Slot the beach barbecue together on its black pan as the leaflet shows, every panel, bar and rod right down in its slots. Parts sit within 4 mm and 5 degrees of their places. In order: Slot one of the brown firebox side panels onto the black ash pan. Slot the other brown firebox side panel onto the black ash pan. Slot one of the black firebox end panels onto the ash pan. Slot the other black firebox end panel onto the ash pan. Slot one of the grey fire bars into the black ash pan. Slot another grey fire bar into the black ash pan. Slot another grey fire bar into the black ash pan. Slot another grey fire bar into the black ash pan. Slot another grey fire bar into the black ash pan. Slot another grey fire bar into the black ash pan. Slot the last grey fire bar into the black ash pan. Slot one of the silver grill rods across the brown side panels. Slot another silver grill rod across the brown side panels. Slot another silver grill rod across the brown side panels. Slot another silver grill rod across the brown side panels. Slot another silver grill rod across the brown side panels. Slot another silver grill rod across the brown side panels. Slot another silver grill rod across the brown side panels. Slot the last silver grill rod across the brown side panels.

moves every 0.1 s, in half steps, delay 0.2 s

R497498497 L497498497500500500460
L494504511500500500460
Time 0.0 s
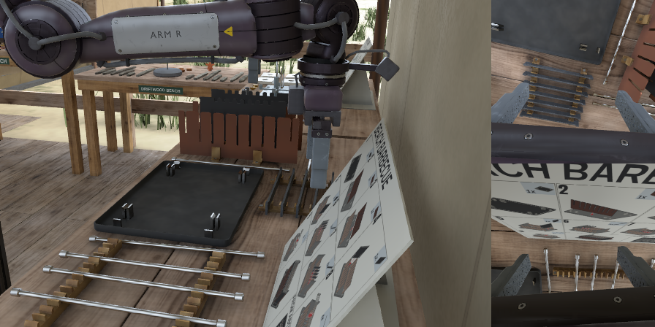C520 R526563414500600500493500400110e436515406 L505547519500600500507500600110e456449567

L490514533500502500460
L486526557500504500460
L482534575500506500460
L478540588500508500460
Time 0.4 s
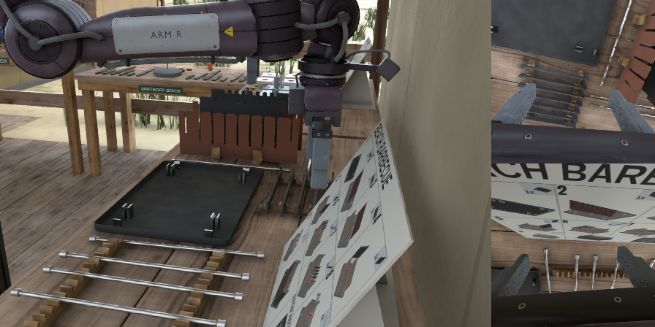C520 R526563414500600500493500400110e436515406 L504549524500600500508500600086e454450569

L478542591501508499466
L478542591501508499500e466510526
L478542591500506500500e469506520
L481542588500506500500e475508514
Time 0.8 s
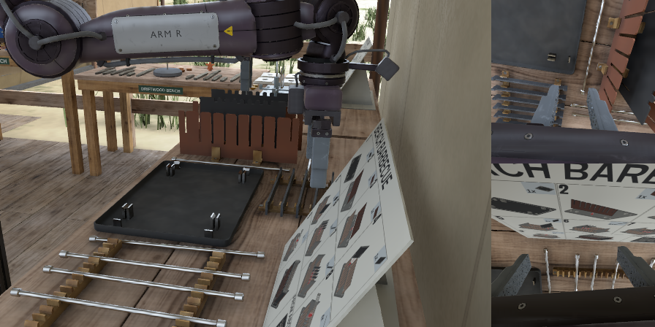C520 R526563414500600500493500400110e436515406 L500559543500600500514500599030e445453577

L482542584501506499500
L483538568501506499500
L486532545500504500500
L492520523500502500500
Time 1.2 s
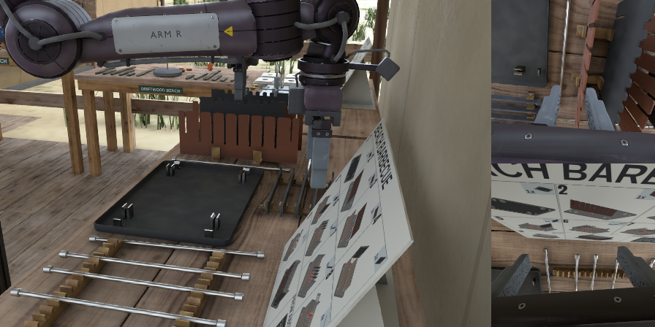C520 R526563414500600500493500400110e436515406 L496569563500600500519500598030e438455581

hold
hold
L497498497
hold
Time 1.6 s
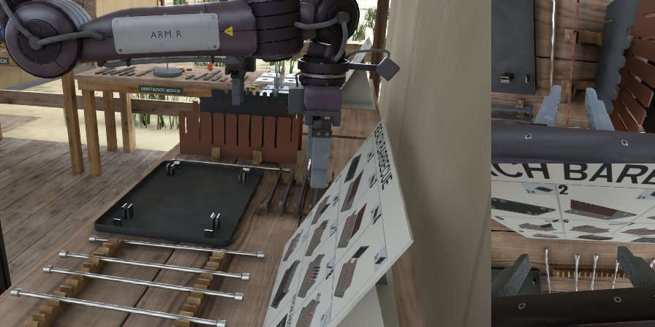C520 R526563414500600500493500400110e436515406 L495573568500600500520500598030e437457581

L497510500
L497530497
L499548496
L500556497
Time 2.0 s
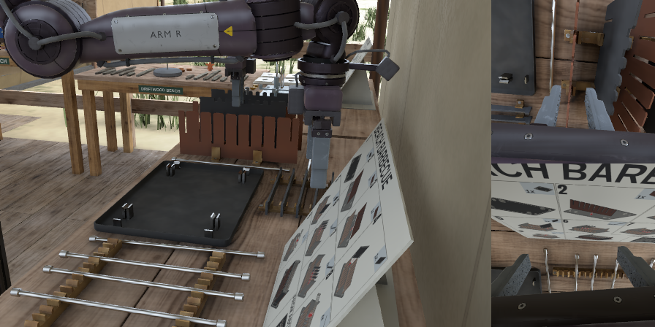C520 R526563414500600500493500400110e436515406 L494575568500600500520500598030e437457581

L497556497501500499500
L496552499501500499470
R496498499 L496536499
L497516497
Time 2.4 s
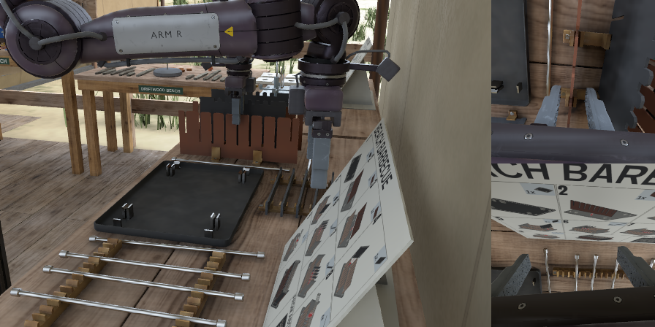C520 R526563414500600500493500400110e436515406 L495587567500600500520500598030e442463578

hold
hold
hold
hold
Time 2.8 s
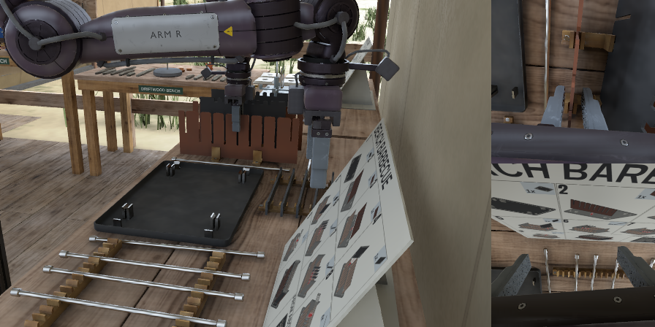C520 R526563414500600500493500400110e436515406 L494591567500600500520500598013e444466576

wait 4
L497496497
L496494496
hold
hold
hold
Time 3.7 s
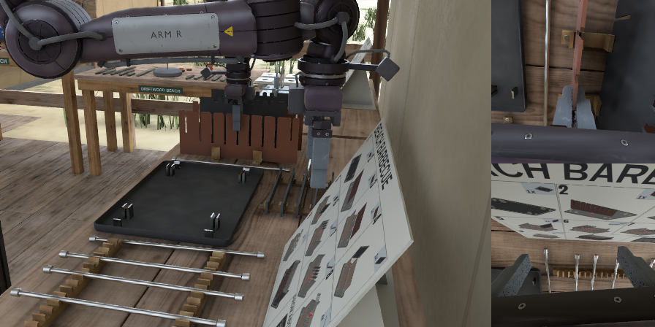C520 R526563414500600500493500400110e436515406 L494591567500600501520499598003e444466576

L497472497
L497450494500502500500
L500442477499512499500
L497444455499524499500
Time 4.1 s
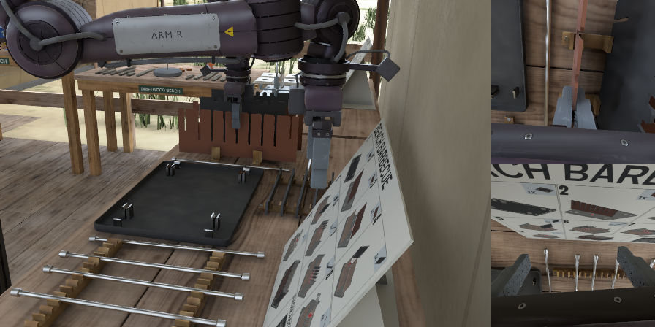C520 R527563414500600500493500400110e436515406 L494588567500600501521499598003e443465577

L497458421496544499500
L495476400494558500500
L494488401500558500500
L495492402500560500500
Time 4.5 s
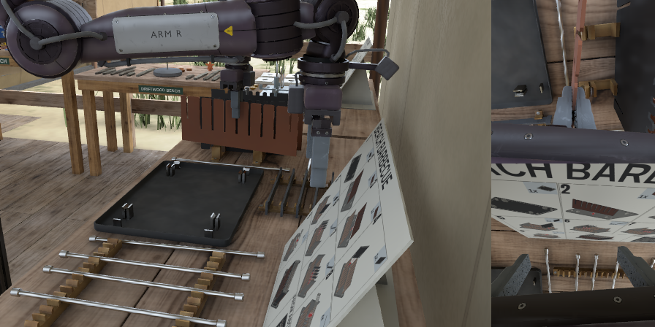C520 R526563414500600500493500400110e436515406 L494580556501600500543499590003e441460579

L495494405500558500500
L494494404500556500500
L493492402499558499500
L494490401499558499500
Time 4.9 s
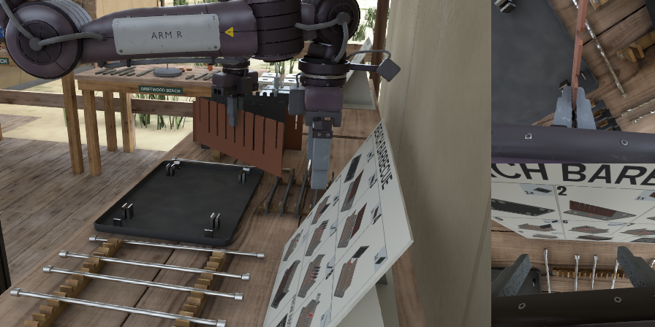C520 R527563414500600500493500400110e436515406 L493580535500600501579499561003e449461573

L494492401500556500500
L495494402500556500500
L494496407500556500500
L495496414499552499500
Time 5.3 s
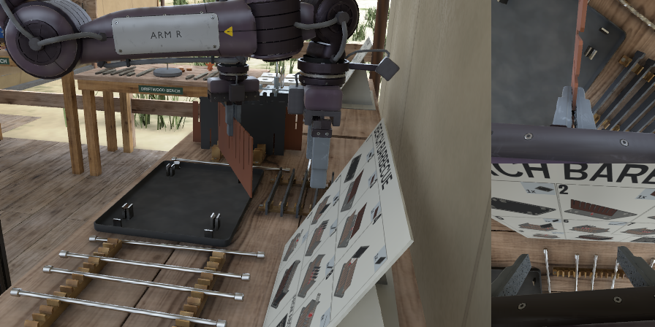C520 R526563414500600500493500400110e436515406 L493580513500600500598500520003e459463563

L494500432499540499500
L494502455500526500500
L496498479500514500500
hold
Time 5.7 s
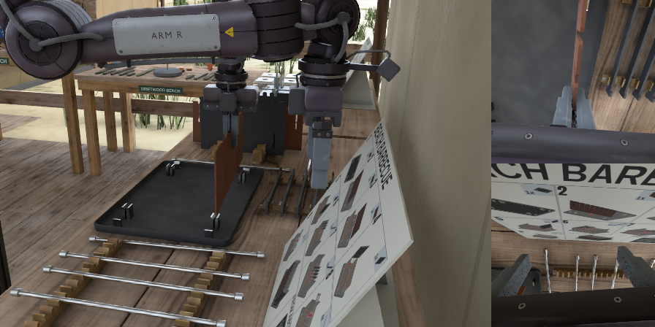C520 R526563414500600500493500400110e436515406 L492581496501600500599499484003e467464551

hold
hold
hold
L499502499
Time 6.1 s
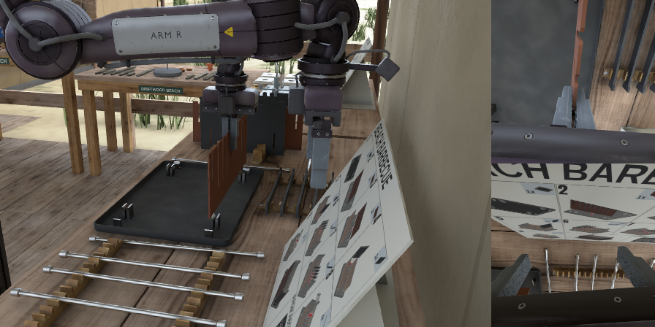C520 R526563414500600500493500400110e436515406 L492582495500600499598499480003e468465548

L497512500501502501500
L496516501
L497512500500500500500
L499514499e504508487
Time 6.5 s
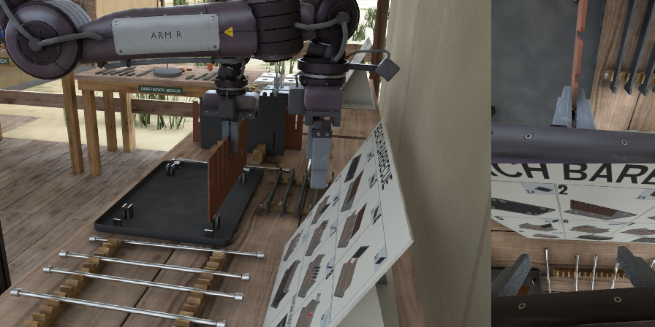C520 R526563414500600500493500400110e436515407 L492584495500600500598500479003e468466548

L497518497e504512484
L497520497e504518482
L499518499e503514486
L497506500e504508487
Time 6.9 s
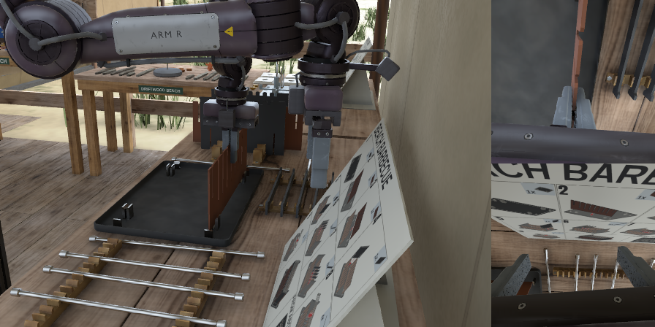C520 R526563414500600500493500400110e436515406 L492590495500600500598500480003e469469546

L497496500
hold
hold
L497500500500500500519
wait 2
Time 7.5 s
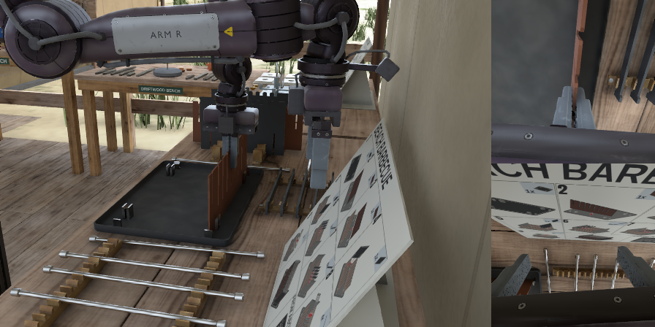C520 R526563414500600500493500400110e436515406 L492592495500600500598500480003e469471544

hold
hold
hold
L497486500
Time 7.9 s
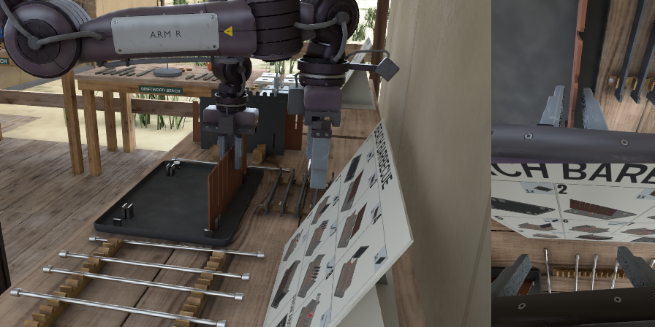C520 R526563414500600500493500400110e436515406 L492592495500600500598500480022e469471544

L497462500
L499442504501498499508
L499434518500492500500
L500442545500480500500
